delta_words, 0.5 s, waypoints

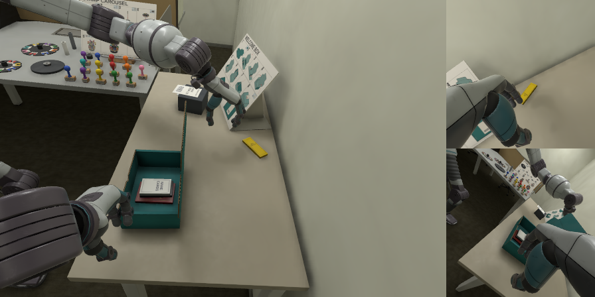R -167 488 249, 17 99 1, -6 0 100, 50, tips 22 23 153, 29 93 154, 6 93 154. L 58 519 718, -1 100 -1, -99 -2 -15, 66, tips 21 -15 153, 30 -101 154, 6 -102 154. Base. Camera 1384, 7 67 74, 99 -11 0

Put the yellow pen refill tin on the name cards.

R right 0 tipaway 0 close 1t500500500i500500500m500500500 L right 136 down 12 near 2 tipaway 1 ccw 27 tipright 1 close 1t500501500i500500500m500500500 B500500500
